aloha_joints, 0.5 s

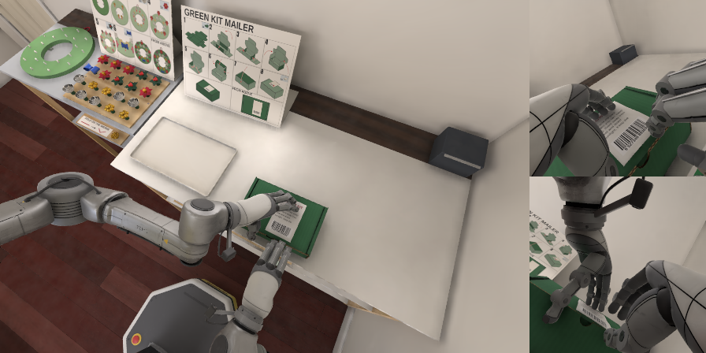R joints -22 4 4 117 -128 10 135, 513 -253 98, 79 -1 -61, 61 0 79, 20, tips 16 32 134, 25 68 135, 7 68 135, -11 69 131. L joints 50 10 -73 92 11 -57 76, 579 -217 74, 5 -33 -94, -89 42 -19, 104, tips 8 20 127, 25 -122 129, 7 -124 129, -11 -123 125. Torso joints 812. Base. Camera 446 -290 728, 35 23 -91, 46 -89 -4
[0.877, 0.175, -1.275, 1.604, 0.187, -1.003, 1.325, 1.00, 0.008, 0.020, 0.127, 0.025, -0.122, 0.129, 0.007, -0.124, 0.129, -0.011, -0.123, 0.125, -0.376, 0.079, 0.069, 2.040, -2.242, 0.171, 2.364, 0.19, 0.016, 0.032, 0.134, 0.025, 0.068, 0.135, 0.007, 0.068, 0.135, -0.011, 0.069, 0.131, 0.812, 0.000, 0.000, 0.000]

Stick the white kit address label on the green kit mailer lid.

[0.874, 0.173, -1.276, 1.609, 0.202, -1.020, 1.326, 1.00, 0.008, 0.019, 0.127, 0.025, -0.122, 0.129, 0.004, -0.119, 0.131, -0.012, -0.122, 0.126, -0.349, 0.268, -0.042, 1.884, -2.120, 0.014, 2.377, 0.19, 0.015, 0.032, 0.134, 0.025, 0.068, 0.135, 0.007, 0.068, 0.135, -0.011, 0.069, 0.131, 0.812, 0.000, 0.000, 0.000]
